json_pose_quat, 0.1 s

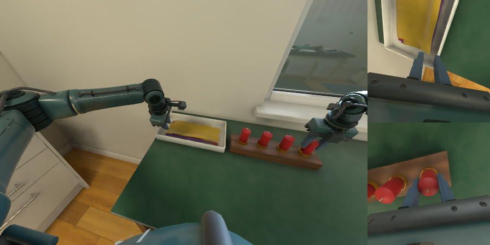R 548 -409 90, 13 -1 -99, -9 -100 0, 34. L 546 174 109, 38 -4 -93, -92 7 -38, 21. Base. Camera 114 16 482, 77 15 -62, 19 -98 0
{"right": {"position": [0.548, -0.409, 0.090], "rotation": [0.002, 0.997, -0.044, 0.066], "gripper": 0.034}, "left": {"position": [0.546, 0.174, 0.109], "rotation": [0.128, -0.665, 0.722, -0.144], "gripper": 0.021}, "base": [0.000, 0.000, 0.000]}

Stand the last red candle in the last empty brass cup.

{"right": {"position": [0.548, -0.409, 0.088], "gripper": 0.028}}
